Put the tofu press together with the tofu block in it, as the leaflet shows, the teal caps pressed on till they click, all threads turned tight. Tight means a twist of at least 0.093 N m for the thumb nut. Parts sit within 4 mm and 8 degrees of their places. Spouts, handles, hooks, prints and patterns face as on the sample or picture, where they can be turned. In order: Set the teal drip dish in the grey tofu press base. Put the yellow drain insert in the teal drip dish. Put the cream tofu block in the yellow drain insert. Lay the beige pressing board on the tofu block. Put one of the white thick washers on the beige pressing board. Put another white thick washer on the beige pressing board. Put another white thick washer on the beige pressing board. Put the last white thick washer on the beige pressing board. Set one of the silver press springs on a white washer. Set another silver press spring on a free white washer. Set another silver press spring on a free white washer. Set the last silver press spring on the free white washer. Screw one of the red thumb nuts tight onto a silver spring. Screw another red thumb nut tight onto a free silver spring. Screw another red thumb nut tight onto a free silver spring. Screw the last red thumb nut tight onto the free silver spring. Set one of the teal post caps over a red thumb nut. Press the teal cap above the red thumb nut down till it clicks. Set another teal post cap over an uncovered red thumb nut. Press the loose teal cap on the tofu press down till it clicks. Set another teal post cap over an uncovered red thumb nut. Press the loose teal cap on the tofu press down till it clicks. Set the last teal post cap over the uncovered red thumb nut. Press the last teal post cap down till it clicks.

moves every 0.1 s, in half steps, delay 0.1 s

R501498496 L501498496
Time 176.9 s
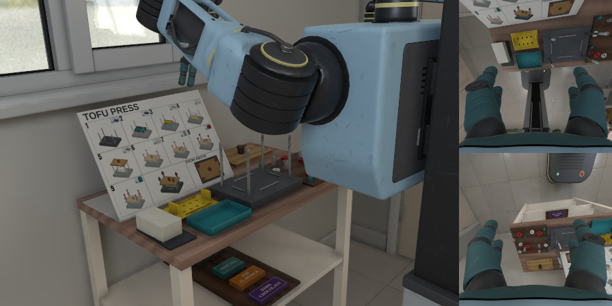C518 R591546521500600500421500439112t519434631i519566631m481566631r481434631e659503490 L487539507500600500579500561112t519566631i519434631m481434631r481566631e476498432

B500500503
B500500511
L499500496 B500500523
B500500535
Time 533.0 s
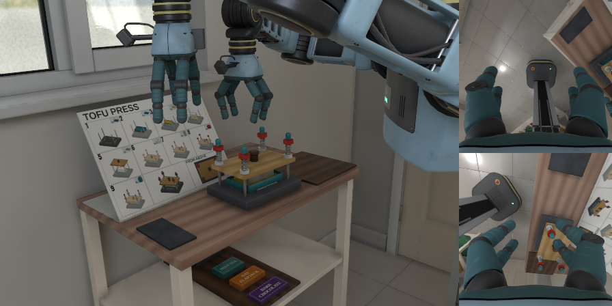C518 R507557485500600500420500560060t518462631i519538631m481538631r481462631e549525545 L478539423500600500511500599112t519566631i519434631m481434631r481566631e519496359

R502498498e502490500
hold
hold
hold
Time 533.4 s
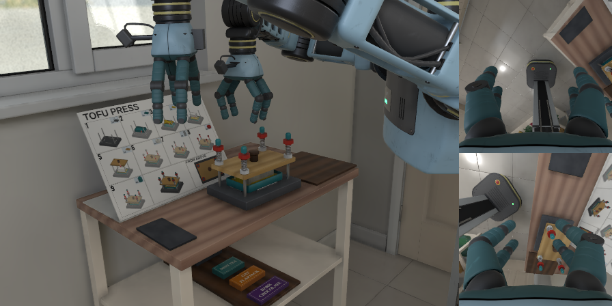C518 R507557485499600499420500560060t518462631i519538631m481538631r481462631e549523545 L478539423500600500511500599112t519566631i519434631m481434631r481566631e519497359

hold
hold
hold
hold
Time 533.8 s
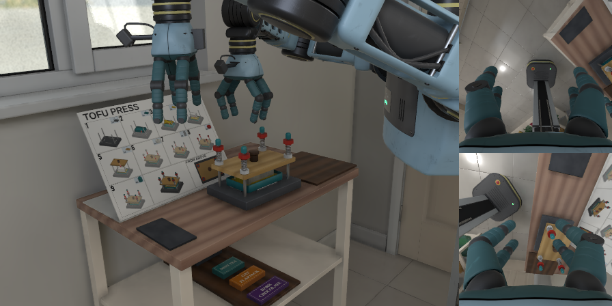C518 R507557485499600499420500560060t518462631i519538631m481538631r481462631e550523545 L478539423500600500511500599112t519566631i519434631m481434631r481566631e519497359

R502500500
hold
hold
hold
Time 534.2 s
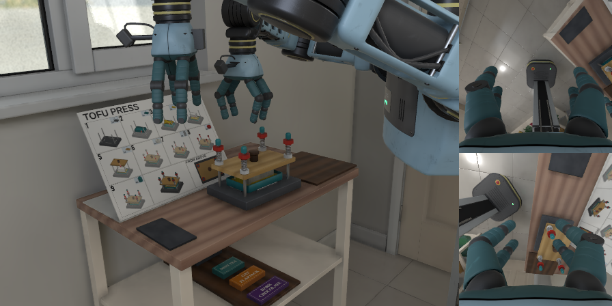C518 R507557485499600499420500560060t518462631i519538631m481538631r481462631e550523545 L478539423500600500511500599112t519566631i519434631m481434631r481566631e519497359

done
